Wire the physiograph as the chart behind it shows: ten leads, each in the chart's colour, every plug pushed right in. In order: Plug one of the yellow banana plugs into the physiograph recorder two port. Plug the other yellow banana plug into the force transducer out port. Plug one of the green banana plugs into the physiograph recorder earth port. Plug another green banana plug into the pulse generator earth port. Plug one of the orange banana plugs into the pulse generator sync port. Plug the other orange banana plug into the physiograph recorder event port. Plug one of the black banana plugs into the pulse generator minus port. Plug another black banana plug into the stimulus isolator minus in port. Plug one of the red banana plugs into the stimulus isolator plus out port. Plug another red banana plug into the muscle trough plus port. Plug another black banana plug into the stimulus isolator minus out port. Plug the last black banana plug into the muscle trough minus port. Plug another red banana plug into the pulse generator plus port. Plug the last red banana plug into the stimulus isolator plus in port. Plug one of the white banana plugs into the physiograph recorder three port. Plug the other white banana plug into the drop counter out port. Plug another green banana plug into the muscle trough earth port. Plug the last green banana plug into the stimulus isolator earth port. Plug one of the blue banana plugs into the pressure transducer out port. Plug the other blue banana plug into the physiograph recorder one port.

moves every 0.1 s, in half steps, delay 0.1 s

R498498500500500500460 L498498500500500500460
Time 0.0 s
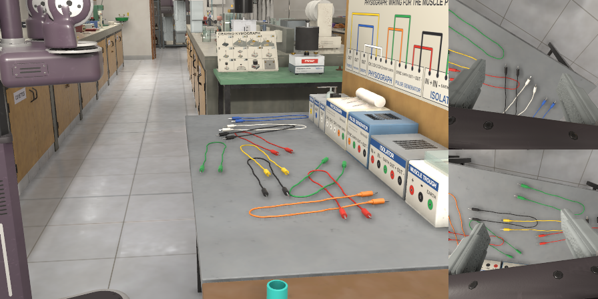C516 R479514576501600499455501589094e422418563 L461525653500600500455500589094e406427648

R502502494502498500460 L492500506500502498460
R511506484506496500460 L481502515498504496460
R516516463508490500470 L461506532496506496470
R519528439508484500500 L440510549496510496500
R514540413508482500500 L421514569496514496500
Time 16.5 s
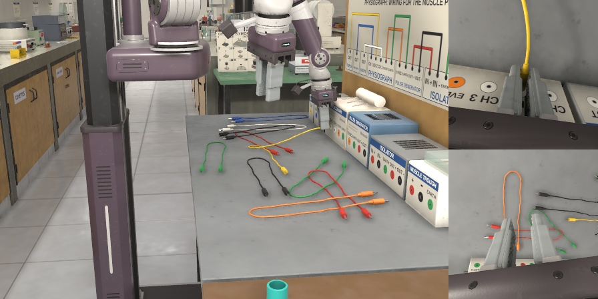C516 R522542502497598519452482586024e498434530 L582597662511599501489500599011e538482662

L496500502
hold
hold
hold
hold
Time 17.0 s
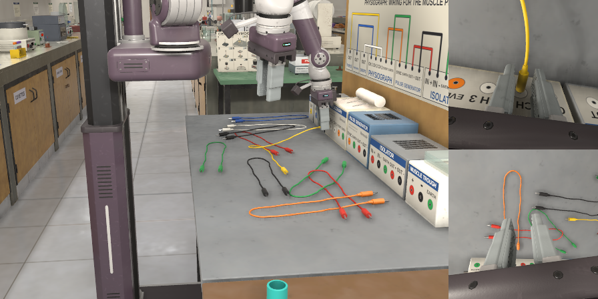C516 R522542502497598519452482586024e497434530 L581597662511599501489500599024e538481662

L498502502500500496500
L498504502501500492500
hold
hold
hold
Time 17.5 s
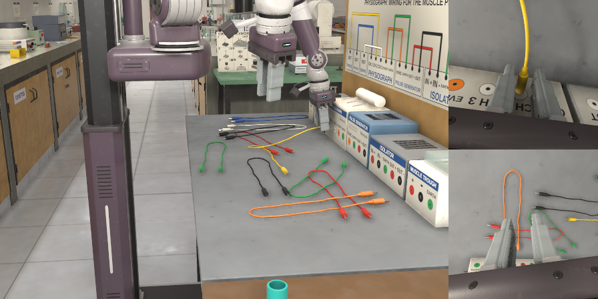C516 R522542502497598519452482586024e497434530 L581598662514599502489500599024e538481662

L498500502498500498476
hold
L498498502500500500500
hold
hold
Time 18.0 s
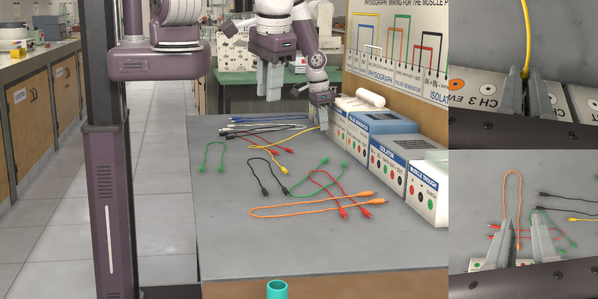C516 R522542502497598519452482586024e497434530 L581598662515599502489500599011e538481662

L504498502500500498500
L512498503500500496500
L516498503
L522498504
L524498504
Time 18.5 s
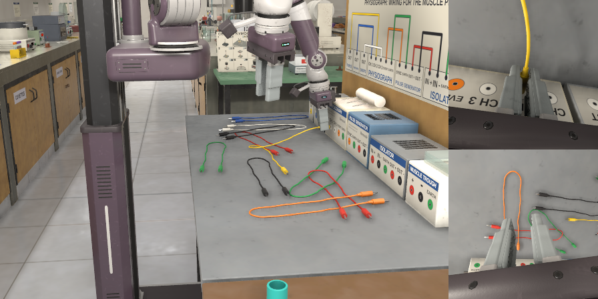C516 R521542502497598519452482586024e498434530 L582598662515599502490500599011e538482662

L524498504501500494500
L518498504
hold
hold
hold
L510498503
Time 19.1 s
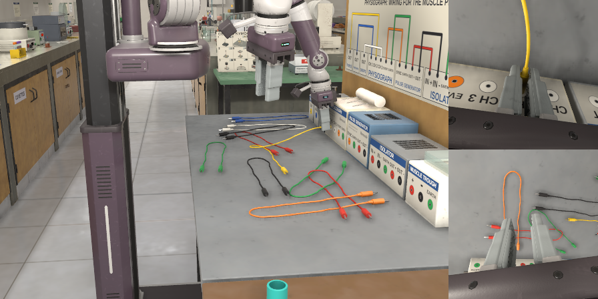C516 R521542502497598519452482586024e498434530 L583598663515599502490500599011e538483662

L502498502500500496500
L500498502500500498500
hold
hold
hold
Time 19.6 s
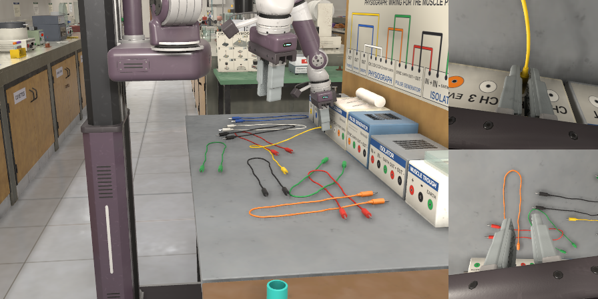C516 R522542502497598519452482586024e498434530 L583598663516599502490500599011e538482662

L500498502500500498513
hold
hold
hold
L496490500
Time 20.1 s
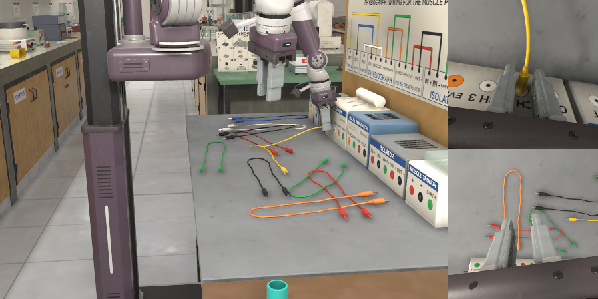C516 R522542502497598519452482586024e497434530 L583598663516599502490500599024e538482662

L492478499498500502500
L483460488
Re500502500 L473444467500500502500e490440477
L460444432500506504500
L449460399499514506500
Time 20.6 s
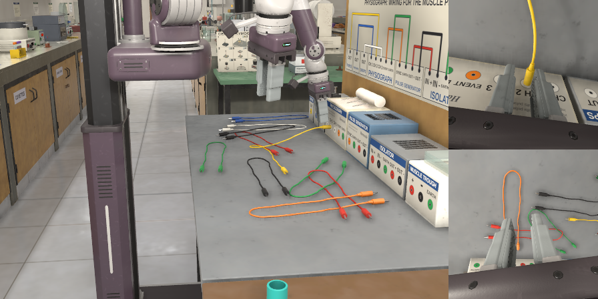C516 R522542502497598519452482586024e497434530 L576586652515599501492500600024e535470657

L443478380501532506500
L439488370501552506500
L439494370499564506500
L439496372499568506500
L437498372498570504500
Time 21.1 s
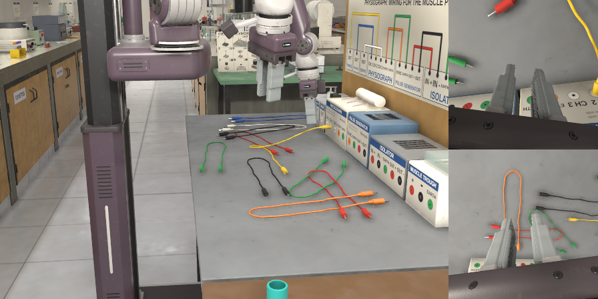C516 R522542502497598519452482586024e497434530 L563584622510599497536499593024e528465636

L437500372496570502500
L437502372496570500500
L435504372498570500500
L437504378500570500500
L440504386500570500500
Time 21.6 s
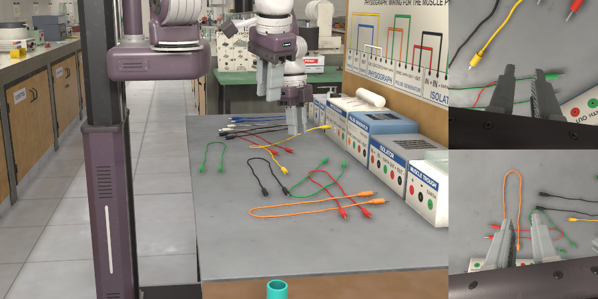C516 R522542502497598519452482586024e497434530 L547585589506599492584499554024e517467616

L452504407498560502500
L466502437498542502500
L479500466498524502500
L491498487498510500500
L496500498
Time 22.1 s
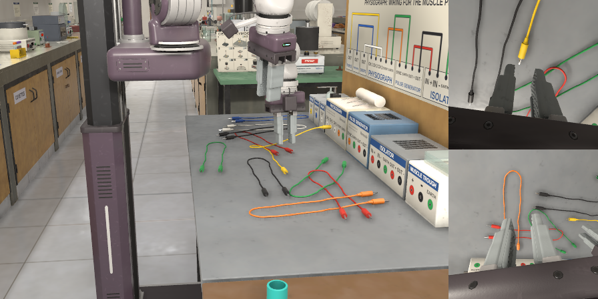C516 R522542502497598519452482586024e497434530 L539586574503599490597500524024e512471609

hold
hold
L498518504500504500500
L497538508500508500500
L497558510500508500500
L497566510498508500500
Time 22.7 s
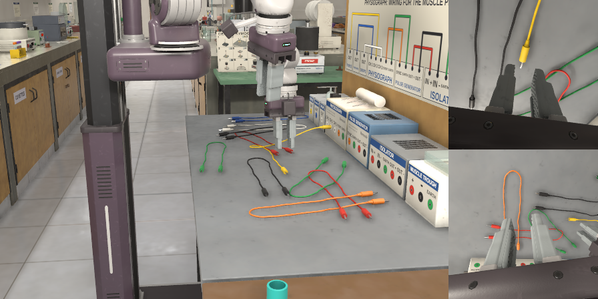C516 R522542502497598519452482586024e497434530 L539593575502599490598500520024e514477608

L497564508498506500500
L497550506
L496534504500502500500
L498520502
hold
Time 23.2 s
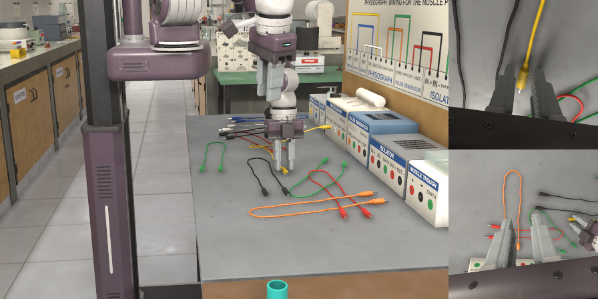C516 R522542502497598519452482586024e497434530 L539605576501599490599501516024e515488607

L498502502500500498476
L498502502
hold
hold
L500500502498500500500
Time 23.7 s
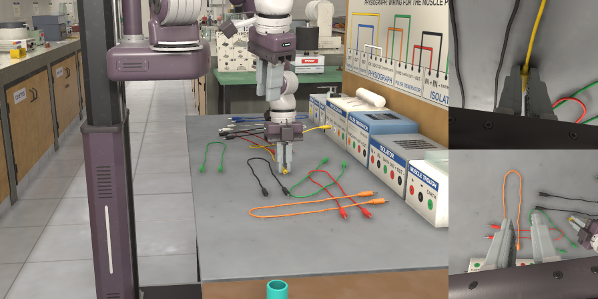C516 R522542502497598519452482586024e497434530 L539606576502600490599500516011e515488607

L501490508
L502474518
L505446537500494500500
L505424555500486500500
L507410573502476502500
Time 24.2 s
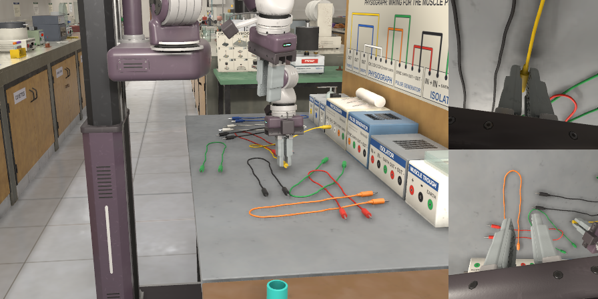C516 R522542502497598519452482586024e497434530 L540598581502599489598500519011e516477612

L510406591504468504500
L514416610506462505500
L515432622505462507500
L516448630505462507500
L516460634505462507500
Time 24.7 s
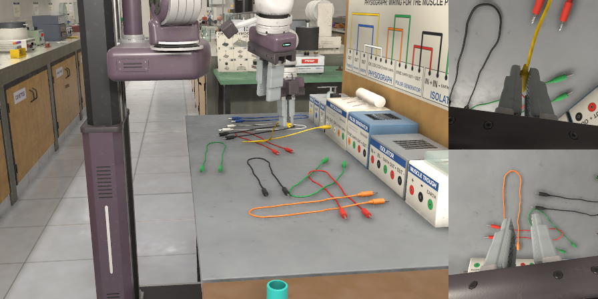C516 R522542502497598519452482586024e497434530 L544577607502600491588502548011e518456631

L516470638503460506500
L515476640504460504500
L517486642504460502500
L517496642504462502500
L517506642502460502500
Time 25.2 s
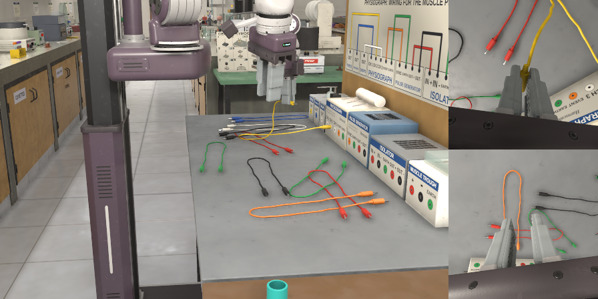C516 R522542502497598519452482586024e497434530 L549571643501600493566505575011e522450655

L515512640502460500500
L516518638502462498500
L516522638502462496500
L515528640503460494500
L516532636505460494500
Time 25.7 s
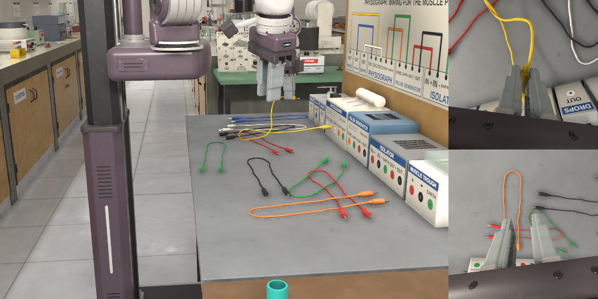C516 R522542502497598519452482586024e497434530 L555576682505600493532505594011e524456679

L518536636505462492500
L520540634507462493500
L526546631507460493500
L533550619505462494500
L540554588504470496500
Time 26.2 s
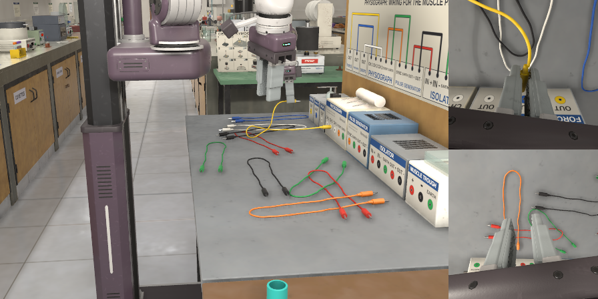C516 R522542502497598519452482586024e497434530 L561586713511599498502501600011e525471699

L543552552504482498500
L536540523502490498500
L525526508
L512512501
hold
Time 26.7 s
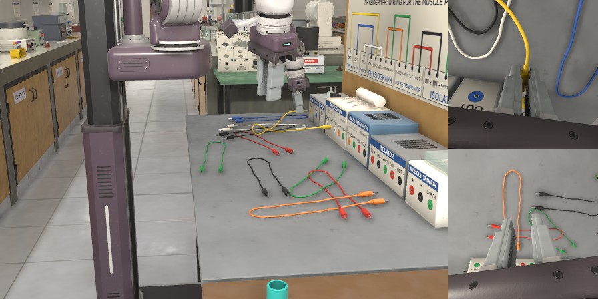C516 R522542502497598519452482586024e497434530 L570597722512599501489500599011e528484702

hold
hold
L501498514500500502500
L502500524500500504500
L504500520
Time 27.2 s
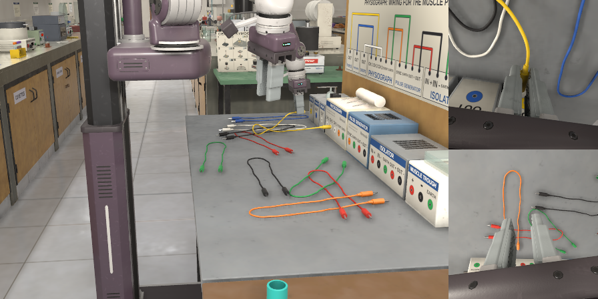C516 R522542502497598519452482586024e497434530 L571597724511599501489500599011e528485703

L507500509
L508498501
L510498501502500500500
L512498501
L516498501
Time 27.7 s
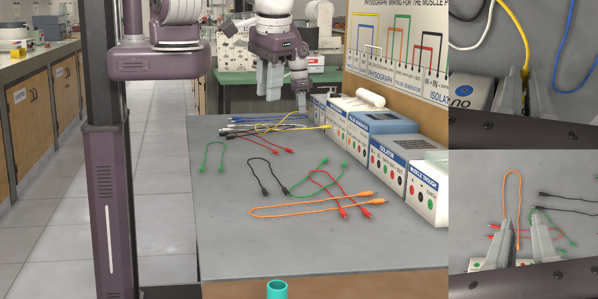C516 R522542502497598519452482586024e497434530 L573597726510600501490500599011e529487703

L518498502
L522498504500500498500
L520498504500500496500
L522498504
L522498504
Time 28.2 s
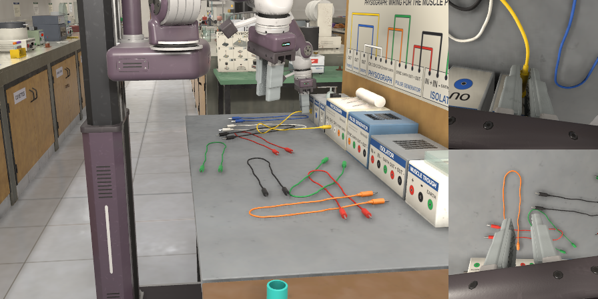C516 R521542502497598519452482586024e497434530 L576597726509600501489500599011e530490702

L520498504
hold
L514498503
L508498503
L500498502
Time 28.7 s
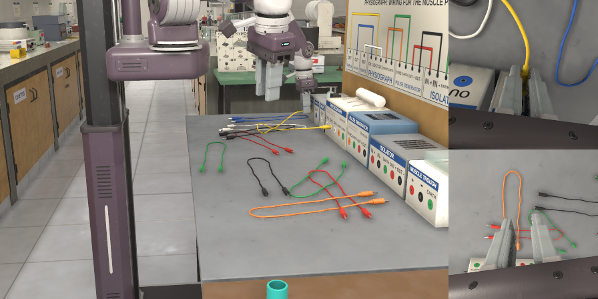C516 R521542502497598519452482586024e497434530 L577597726509600501489500599011e530490702

hold
L500498500
hold
hold
L500498500500500500513
hold
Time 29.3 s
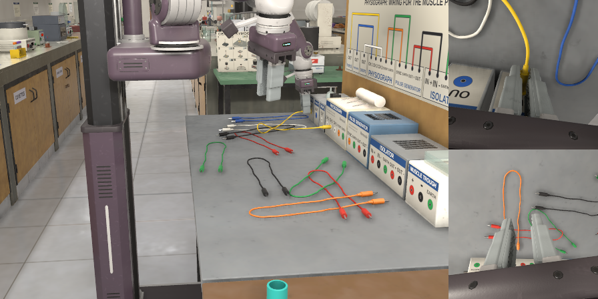C516 R522542502497598519452482586024e497434530 L577597726510599501489500599016e530489702

hold
hold
R499502506 L496490500498500500500
R507506517498496498500 L494480499496500500500
R517516538496492496500 L484460501494500499500
